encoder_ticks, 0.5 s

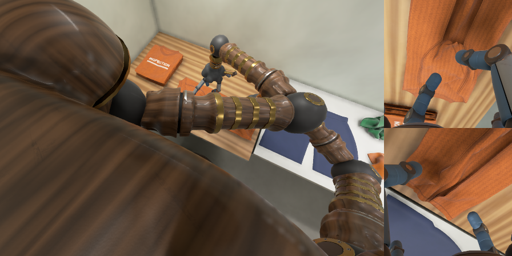R joints 34 58 -94 111 59 -98 70, 554 -30 928, -1 0 -100, 100 9 -1, 110, tips 0 -65 179, 146 0 158, 0 65 179, -146 0 157. L joints -55 83 108 119 -75 -78 3, 563 256 968, 0 0 -100, -34 -94 0, 39, tips 0 30 179, 146 0 158, 0 -29 179, -146 0 158. Torso joints 439. Base. Head 38 70. Camera 80 31 1656, 26 21 -94, 61 -79 0
2438,2709,979,3313,2718,935,2850,110,0,-65,179,146,0,158,0,65,179,-146,0,157,1423,2989,3275,3406,1199,1157,2083,39,0,30,179,146,0,158,0,-29,179,-146,0,158,439,0,0,2048,2475,2848

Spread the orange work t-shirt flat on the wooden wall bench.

2449,2707,970,3305,2714,945,2831,133,0,-78,179,146,0,157,0,77,179,-146,0,158,1423,2989,3275,3406,1199,1157,2083,39,0,29,179,146,0,158,0,-30,179,-145,0,158,439,0,0,2048,2475,2848
